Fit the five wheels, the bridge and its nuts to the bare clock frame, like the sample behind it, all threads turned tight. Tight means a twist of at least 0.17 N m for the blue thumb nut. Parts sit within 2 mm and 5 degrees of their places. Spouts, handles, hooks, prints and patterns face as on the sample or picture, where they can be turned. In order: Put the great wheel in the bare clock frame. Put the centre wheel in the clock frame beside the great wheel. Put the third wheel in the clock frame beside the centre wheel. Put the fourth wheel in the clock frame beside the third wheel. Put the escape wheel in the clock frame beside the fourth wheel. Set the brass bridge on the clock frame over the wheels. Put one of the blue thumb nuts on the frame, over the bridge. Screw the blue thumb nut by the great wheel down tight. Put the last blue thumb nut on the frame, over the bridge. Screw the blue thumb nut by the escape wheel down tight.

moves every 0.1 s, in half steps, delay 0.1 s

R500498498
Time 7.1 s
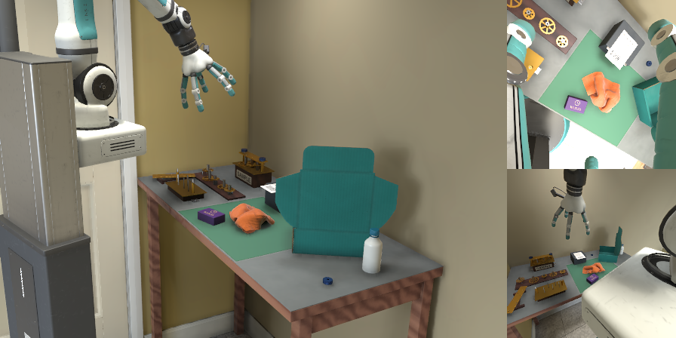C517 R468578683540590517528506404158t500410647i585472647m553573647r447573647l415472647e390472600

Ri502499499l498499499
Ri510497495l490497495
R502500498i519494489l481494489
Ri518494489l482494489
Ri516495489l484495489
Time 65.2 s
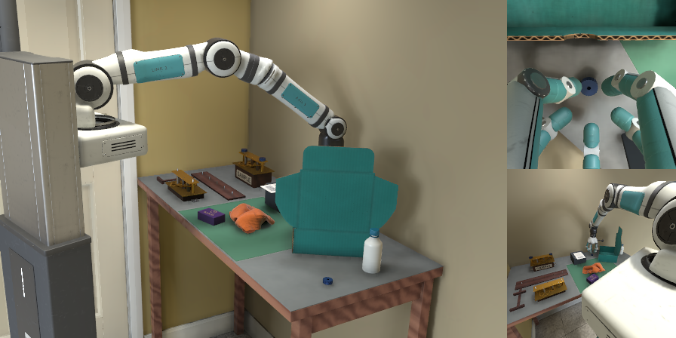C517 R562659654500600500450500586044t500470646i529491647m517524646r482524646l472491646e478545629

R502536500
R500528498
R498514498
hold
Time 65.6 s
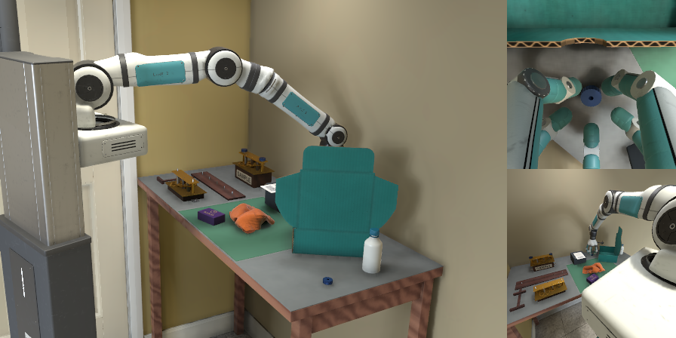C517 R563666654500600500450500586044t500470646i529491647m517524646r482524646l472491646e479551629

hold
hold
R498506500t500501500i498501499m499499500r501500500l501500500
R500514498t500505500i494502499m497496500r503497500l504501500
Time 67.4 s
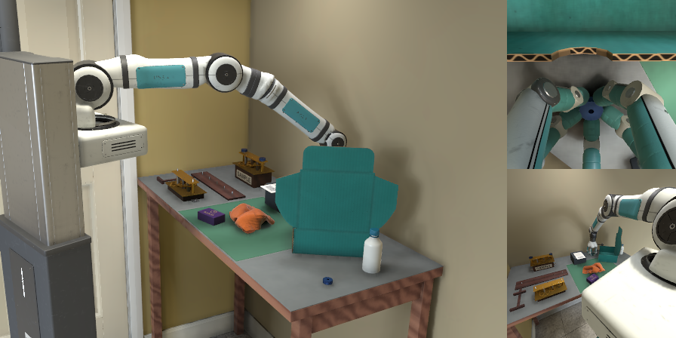C517 R563668654500600500450500586020t500482645i516495645m510515646r489515645l483494645e479552629

R498470498
R498476498m496492495
R498486500
hold
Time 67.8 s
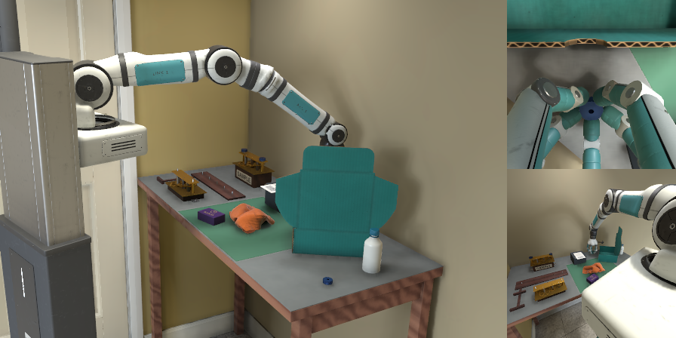C517 R563663654500600500450500586020t500482645i516495645m510514645r489515645l483494645e479548629

hold
hold
R498476498
R498452498
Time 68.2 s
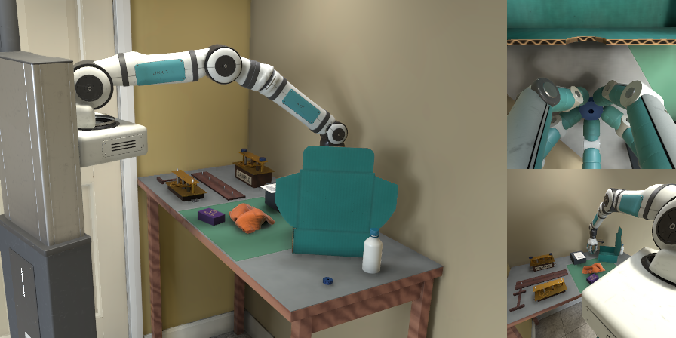C517 R563661654500600500450500586020t500482645i516495645m510514645r489515645l483494645e478547629

R496422500
R492406504500498498500
R476410514502490490500
R456430523504482482500
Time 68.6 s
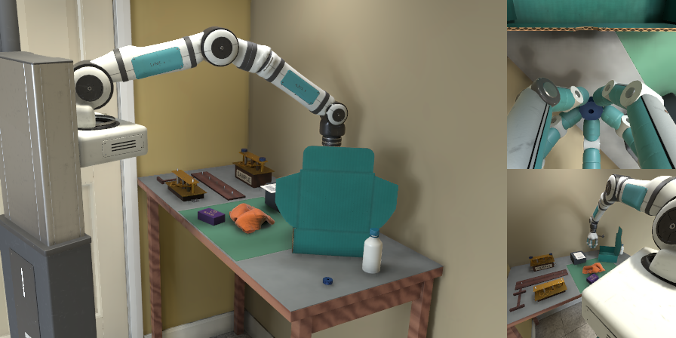C517 R561644655503600501447501585020t500482645i516495645m510514645r489515645l483494645e474530629

R439454531504476476500
R431474535505472472500
R425486539507468470500m496492496r503493496
R413494544507462468500
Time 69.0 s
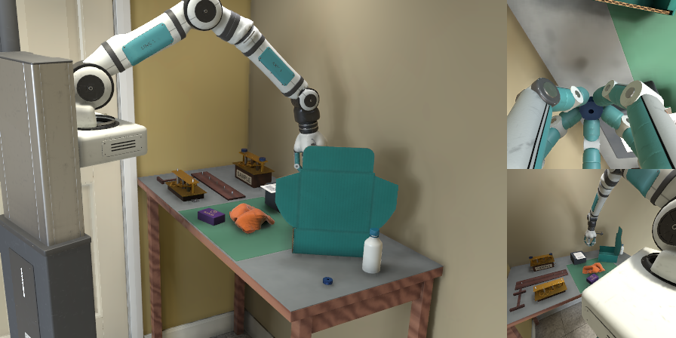C517 R548637663523597508432510572020t500482645i516495645m510514645r489515645l483494645e461509631

R401498552505458466500
R395500556503456470500
R397500556500456478500
R399500556496456486500
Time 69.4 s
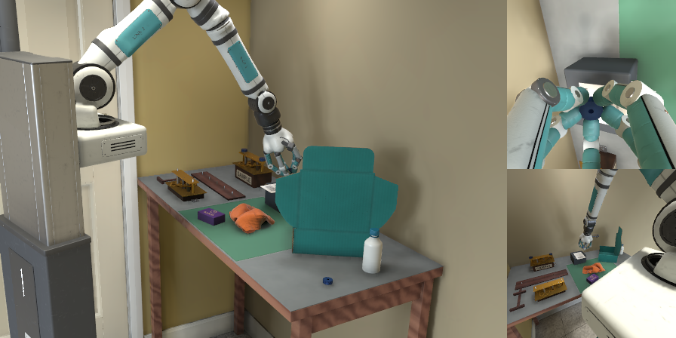C517 R527636676539590520416526547020t500482646i516495645m510514645r489515645l483494645e449498634

R399500558492456492500
R399498560490456496500
R399498560490456496500
R397500560492456496500
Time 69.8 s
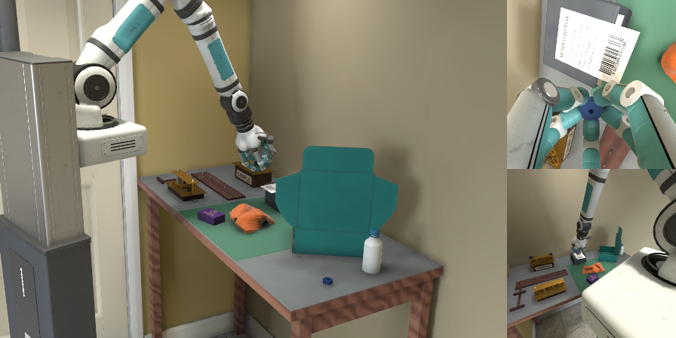C517 R506636688536589527407533515020t500482646i516495645m510514645r489515645l483494645e440493640

R397500560492456496500
R397500558492456496500
R395500558492456496500
R395500560492456496500
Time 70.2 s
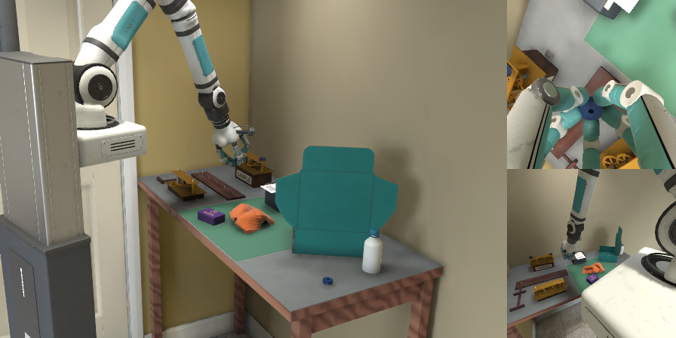C517 R484636701529590532409536482020t500482646i516495645m510514645r489515645l483494645e431491645

R397500558490456496500
R397500558486456500500
R397500560480456506500
R397500560474454512500
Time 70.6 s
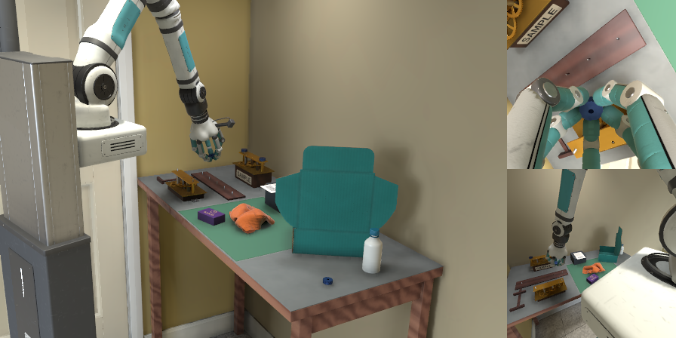C517 R463636714520593530420533450020t500482646i516495645m510514645r489515645l483494645e423490651

R393502564466450515500
R401508562464454513500m497492496r504494497
R413522554466460513500
R435540539474468512500
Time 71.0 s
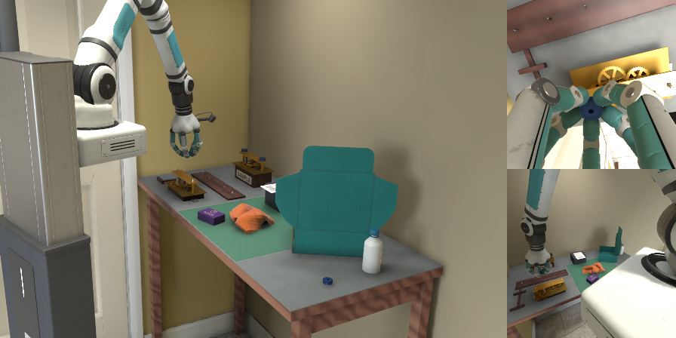C517 R440639727504600508441509420020t500482645i516495645m511514645r489515645l483494645e416497663

R460552523484480508500
R480548510492490504500
R494534500
R500516498
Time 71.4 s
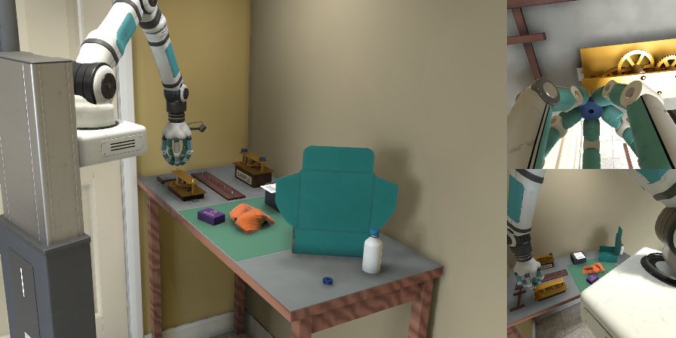C517 R434650731500600499449499414020t500482645i516495645m511514645r489515645l483494645e416506671

hold
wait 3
R500498496
R502498494m496493497l508502496
hold
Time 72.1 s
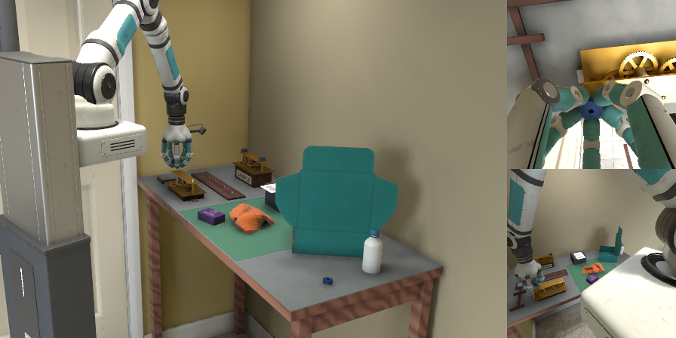C517 R435650730500600500449500414020t500482645i516495645m511514645r489515645l483494645e416506672

hold
hold
R500500498
R500502498
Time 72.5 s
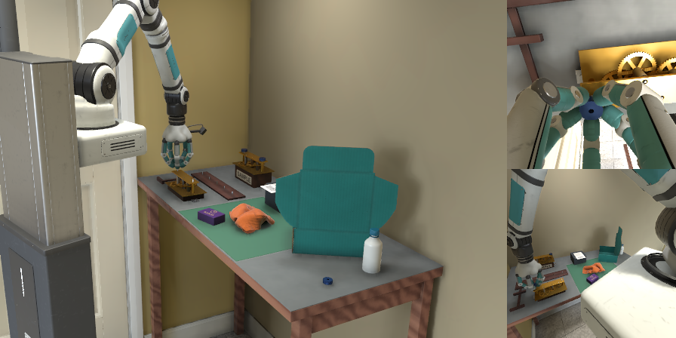C517 R435650730500600500449500414020t500482645i516495645m511514646r489515645l483494645e416506672

R500504498
R500504498
R500504496
R500504496
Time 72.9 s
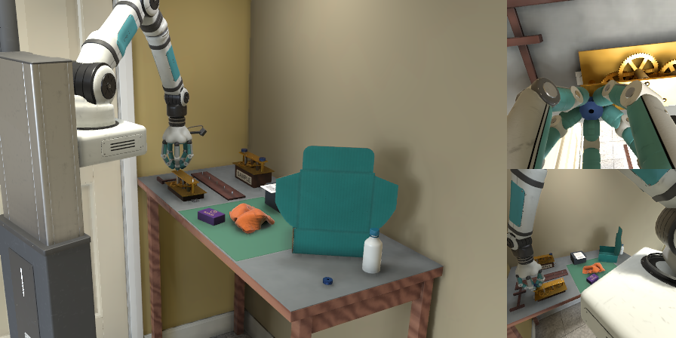C517 R435652730500600500449500414020t500482645i516495645m511514646r489515645l483494645e416507672

R500506498
R500506498
hold
R500500498m495492495r503493497l508501497
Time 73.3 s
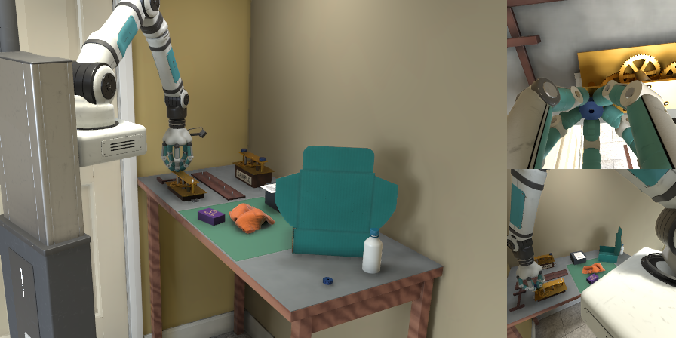C517 R435653730500600500449500414020t500482645i516495645m511514646r489515645l483494645e416508673

hold
hold
R500498498500524500500t500507497i492504496l508502496
R500498498500550500500i491504495m495491495r504492496l509503495
R500498498500576500500
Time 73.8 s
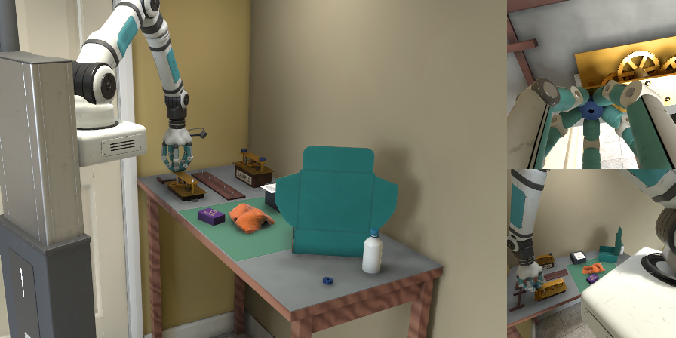C517 R435653730500600500434500425020t500482646i516495645m511514646r489515646l484494645e416508673

R500498498500594498500
R500498498500602498500
R498498498500606500500
R500498498502606500500
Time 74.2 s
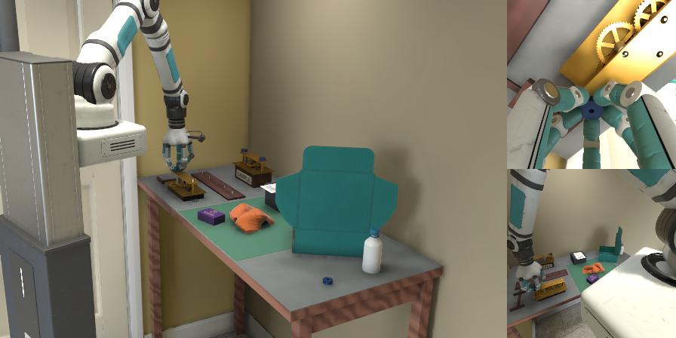C517 R435653730500600500401500489020t500482646i516495645m511514646r490515645l484494645e416508673

R500498498500606500500
R500498500500606500500
R500498500500606500500
R500498498500606500500
